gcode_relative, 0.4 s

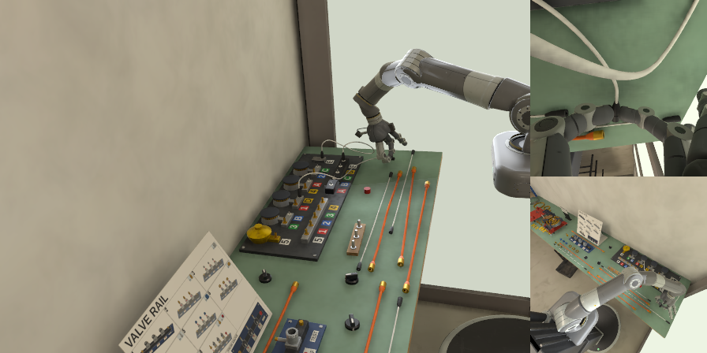R 520 -448 29, -32 -4 -95, -17 -98 10, 5, tips 0 -19 157, 30 115 165, 0 10 160, -30 112 167. Base. Camera 272 1548 1019, 34 -82 -46, -94 -32 -12

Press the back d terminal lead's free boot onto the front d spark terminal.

G91 G1 X10.3 Y8.6 Z68.8 A-5.8 B-7.0 C-2.5 S0.0
M100 (thumb) 0.0 -1.0 1.1
M100 (index) 0.0 -9.1 5.9
M100 (middle) 0.0 2.0 1.5
M100 (ring) 0.0 -6.2 3.9
